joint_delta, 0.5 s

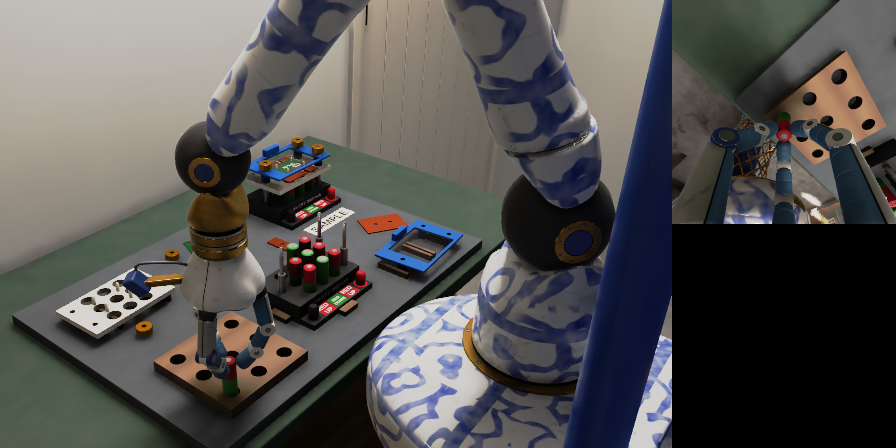R joints -45 18 -9 128 5 34 102, 337 211 84, 0 0 -100, 34 -94 0, 17, tips 0 -17 146, 14 8 147, -14 8 147. Torso joints 516. Base. Camera -161 666 630, 53 -70 -48, -79 -61 2

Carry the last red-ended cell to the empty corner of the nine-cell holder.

R499496499499499505501483t500521488i473485480m528484479 B500500500
